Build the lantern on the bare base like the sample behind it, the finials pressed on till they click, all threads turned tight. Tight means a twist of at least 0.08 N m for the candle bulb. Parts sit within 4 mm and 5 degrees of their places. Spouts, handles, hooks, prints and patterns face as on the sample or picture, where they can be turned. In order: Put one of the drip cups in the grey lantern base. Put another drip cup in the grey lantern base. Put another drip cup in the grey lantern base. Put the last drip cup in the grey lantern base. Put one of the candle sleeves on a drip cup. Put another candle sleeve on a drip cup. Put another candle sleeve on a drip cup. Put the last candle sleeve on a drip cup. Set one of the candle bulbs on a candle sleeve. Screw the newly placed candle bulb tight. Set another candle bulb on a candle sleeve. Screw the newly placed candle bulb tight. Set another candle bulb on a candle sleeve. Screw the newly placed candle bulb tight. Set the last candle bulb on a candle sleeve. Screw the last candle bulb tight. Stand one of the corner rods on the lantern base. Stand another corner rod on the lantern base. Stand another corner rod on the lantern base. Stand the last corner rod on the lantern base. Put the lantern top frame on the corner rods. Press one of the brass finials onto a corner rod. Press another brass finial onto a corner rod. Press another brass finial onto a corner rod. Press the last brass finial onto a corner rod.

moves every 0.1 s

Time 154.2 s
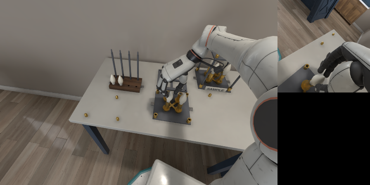C549 R545624360509600501401509488029t521542677i534592679m509591678r486557594l469556585e555535269 E527549

R500501498t500506500i500493500m500494500
Ri500493500m500494500
Rt500505500i500493500m500494500
Rt500505500i500493500m500499500
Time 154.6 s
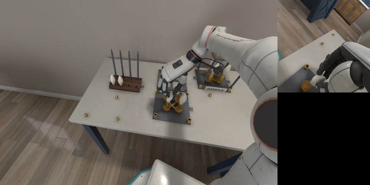C549 R545624360509600501401509488016t522547677i534584679m509585679r486557594l469556585e555535269 E527549

R501500499500503500500t500503499i499496499m500498499
R501500499500520500500t500508497i498495497m500495497r500500497l501500497
R501500499500538499500t501514495i498493496m499492496r500500496l501501496
R502500499501545499500t502516495i498492497r500500496
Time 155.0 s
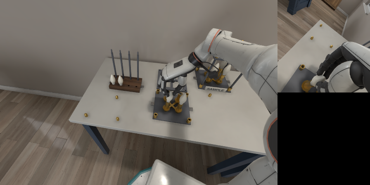C549 R545625360509600497404510525014t521548676i534583678m509585678r486557590l470556582e554533263 E527549

R502499499501544500500r500500496l501501496
R502499499501541500500m500491497r500500496
R501499499502538499500r500500496l501501497
R501499498502534499500r500501496l500501497
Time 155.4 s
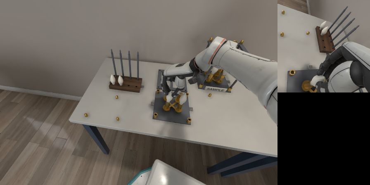C549 R545625360506600493435509575014t521549676i534583678m509585678r486557586l470557578e551531247 E527549

R501499498501532499500
R501500498501530499500r499501496l500501497
R501500498501528499500
R501500498500526499500r499501497l500501497
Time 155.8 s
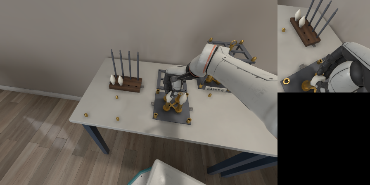C549 R545625360503600492469508595014t521549676i534583678m509586678r486558582l469559575e550532236 E527549

R501500499500525499500
R501500498500525499500t502514496r500502498
R501500498500525499500
R501500498499525500500
